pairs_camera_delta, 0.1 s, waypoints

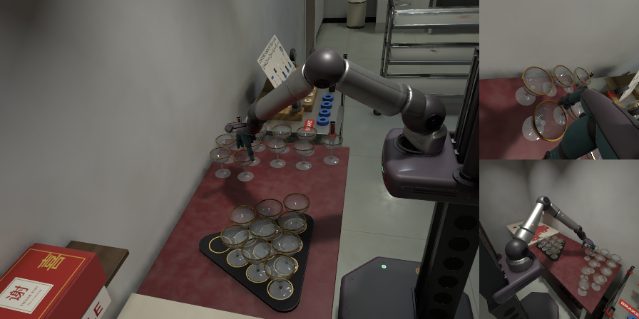R 24 -32 1521, 10 83 55, -41 -47 78, 95, tips 15 -8 124, 23 101 126, 6 102 125, -10 41 66, -21 39 60. Base. Camera 960, -9 -83 -56

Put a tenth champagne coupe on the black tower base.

position x=-10 y=-6 z=+22 rotation rx=+0.4 ry=+0.1 rz=+0.4 thumb thumb_x=+0 thumb_y=+0 thumb_z=+0 index index_x=+0 index_y=+0 index_z=+0 middle middle_x=+0 middle_y=+0 middle_z=+0 ring ring_x=+0 ring_y=+0 ring_z=+0 little little_x=+0 little_y=+0 little_z=+0 | base forward=+0 left=+0 turn_left=+0.0
